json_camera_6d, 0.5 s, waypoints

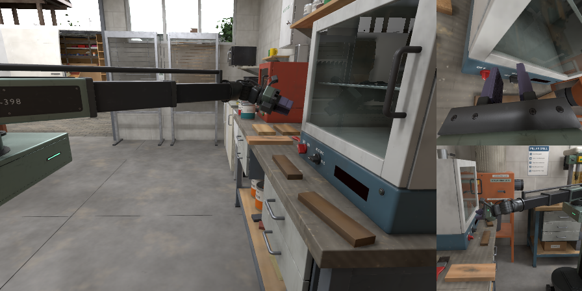R 268 -145 929, 89 41 -19, 4 -48 -88, 26. Base. Camera 1227, 1 -96 -28
{"arm": {"position": [0.268, -0.145, 0.929], "rotation": [0.447, -0.775, 0.446, 0.038, -0.482, -0.875], "gripper": 0.026}, "base": [0.000, 0.000, 0.000]}

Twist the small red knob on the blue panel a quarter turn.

{"arm": {"position": [0.266, -0.028, 0.963], "rotation": [0.444, -0.779, 0.443, 0.035, -0.479, -0.877], "gripper": 0.026}, "base": [0.000, 0.000, 0.000]}
